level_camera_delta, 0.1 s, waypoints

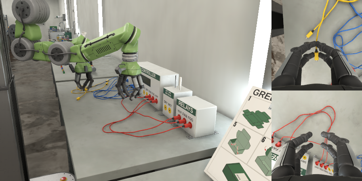R -25 308 952, 0 100 0, -86 0 51, 22, tips 18 -19 147, 18 19 146, -18 19 147, -18 -19 146. L -298 376 1307, -1 100 0, 84 1 55, 0, tips 18 2 147, 18 -7 147, -18 -12 146, -18 11 146. Base. Camera 454, 0 29 96, 100 0 0

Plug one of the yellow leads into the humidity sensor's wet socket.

R499500500500499500501t500500501i500500500m500500500r500500500 L522500482500473499500t500479487i500530482m500528485r500472485 B500500500
